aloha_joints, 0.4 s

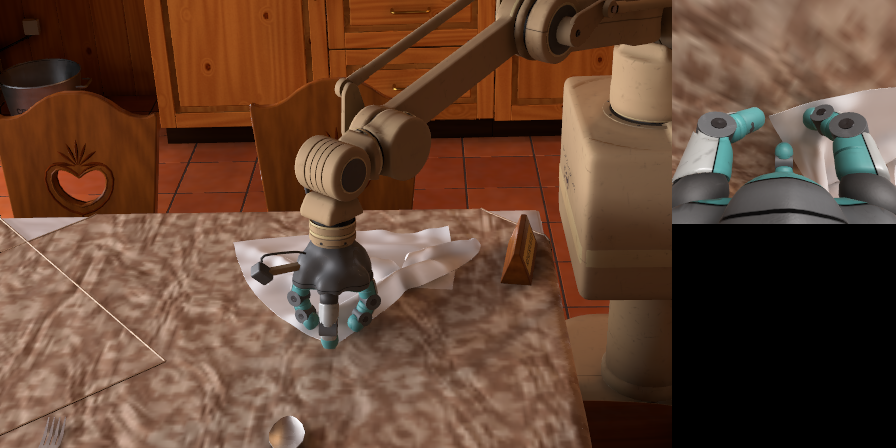R joints -49 79 102 1 84 140, 553 615 794, 5 8 -100, -2 -100 -9, 47, tips 0 -34 119, 29 17 120, -29 17 120. Torso joints 12. Camera 424 1849 1603, 8 -88 -47, -100 -7 -5
[-0.862, 1.373, 1.777, 0.016, 1.473, 2.450, 0.35, 0.000, -0.034, 0.119, 0.029, 0.017, 0.120, -0.029, 0.017, 0.120, 0.012]

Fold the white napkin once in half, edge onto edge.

[-0.862, 1.401, 1.781, 0.016, 1.475, 2.450, 0.29, 0.000, -0.030, 0.118, 0.023, 0.013, 0.117, -0.024, 0.014, 0.117, 0.012]
